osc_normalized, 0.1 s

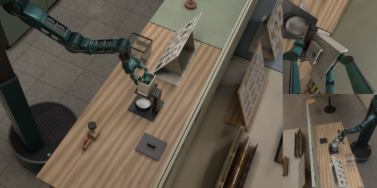R 467 -544 248, 33 -71 -62, 22 -58 79, 52, tips 0 -87 152, 7 4 153, -7 4 152. Base. Camera -347 -1371 1733, 40 42 -81, 77 -64 5

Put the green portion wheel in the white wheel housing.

[0.000, 0.000, 0.000, 0.000, 0.000, 0.000, 0.34, 0.000, 0.000, 0.000, 0.061, 0.037, 0.028, -0.065, 0.040, 0.030, 0.000, 0.000, 0.000]
